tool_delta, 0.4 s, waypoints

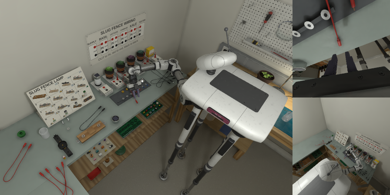R 30 1246 1075, 26 84 -48, 88 0 48, 24. Base. Camera 2166, 7 76 65, 100 -9 0

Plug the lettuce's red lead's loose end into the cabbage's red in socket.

R532499548501500502500 B500500500
